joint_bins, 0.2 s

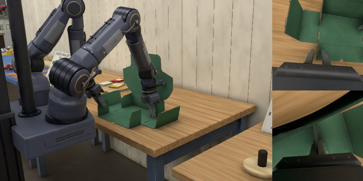R joints -17 62 -12 88 -23 30 46, 536 -105 16, 11 -2 -99, -27 -96 -1, 3. L joints -54 58 -43 138 -14 -25 47, 379 115 61, 47 -3 -88, 6 -100 7, 26. Torso joints 539. Base. Camera -398 -1141 531, 60 75 -27, 77 -63 -4

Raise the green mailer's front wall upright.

128 128 128 128 128 128 128 9 128 128 128 128 128 128 128 49 128 128 128 128
